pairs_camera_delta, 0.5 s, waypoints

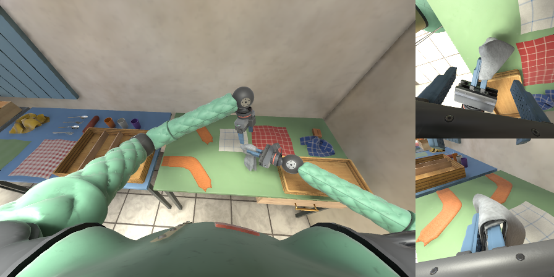R 230 65 762, -76 -25 59, 54 -75 37, 9. L 196 -15 701, 25 73 64, 60 -63 49, 85. Base. Head 0 52. Camera 1668, 0 -61 -79

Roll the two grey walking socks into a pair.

R: position x=+0 y=+0 z=+0 rotation rx=+0.1 ry=+0.0 rz=-0.1 grip=-2 | L: position x=+0 y=+0 z=+0 | base forward=+0 left=+0 turn_left=+0.0
